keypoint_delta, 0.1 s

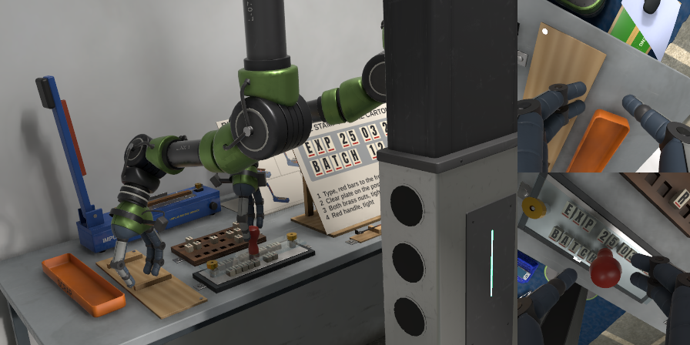R -64 513 1323, 0 100 0, 23 0 97, 59, tips 0 -39 145, 12 38 146, -12 37 146. L -284 516 1132, 1 100 0, -57 0 -82, 40, tips 0 29 146, 12 -27 146, -12 -28 147. Base. Camera 605, -2 28 96, 100 9 0

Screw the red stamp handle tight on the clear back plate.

R500492500498501495501501504t500499501i500500501m500501500 L500500500503500504497500496t500500500i500500500m500500500 B500500500
